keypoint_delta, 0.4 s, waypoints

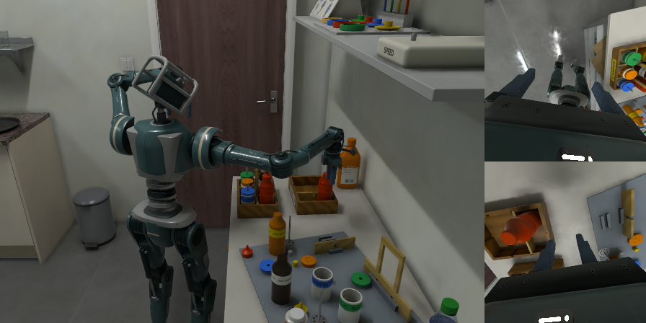R 382 759 1498, 1 100 0, 11 0 -99, 42. L -327 567 1867, 0 100 0, 92 0 -40, 110. Base. Camera 982, 0 41 91, 100 1 0

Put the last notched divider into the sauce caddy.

R491558366495500486499500515 B500500500
